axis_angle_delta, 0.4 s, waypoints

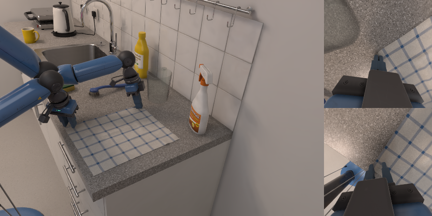R 410 253 30, -1 30 -95, 100 2 0, 24. L 629 482 16, 26 0 -97, 3 -100 0, 2. Camera 878 -470 631, -12 84 -53, 98 19 7

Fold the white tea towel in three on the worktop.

right position: 0.0 0.1 -1.7; rotation: -0.33 0.43 -0.84 0.1; gripper: 1.6
left position: 0.0 0.0 -0.3; rotation: -0.82 0.57 -0.04 0.1; gripper: 0.0
